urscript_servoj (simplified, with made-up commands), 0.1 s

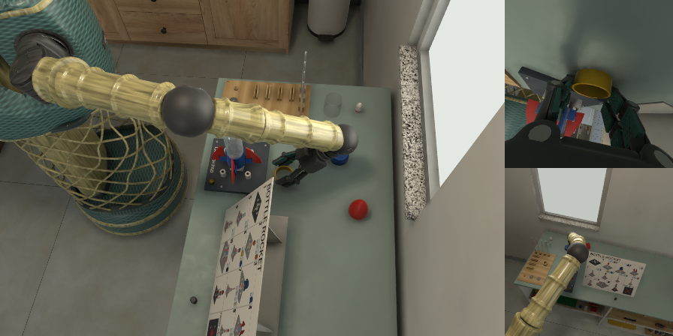R joints 112 37 23 71 -39 -99 8, 697 -488 26, -74 3 -67, -4 -100 0, 58. Torso joints 594. Base. Camera 577 -1101 1236, 2 47 -88, 99 -16 -6
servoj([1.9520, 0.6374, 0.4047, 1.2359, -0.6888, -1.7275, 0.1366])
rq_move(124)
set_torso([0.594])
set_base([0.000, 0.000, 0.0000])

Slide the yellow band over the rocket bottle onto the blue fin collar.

servoj([1.9950, 0.6475, 0.4141, 1.2760, -0.7052, -1.7443, 0.1535])
rq_move(139)
set_torso([0.596])
set_base([0.000, 0.000, -0.0004])
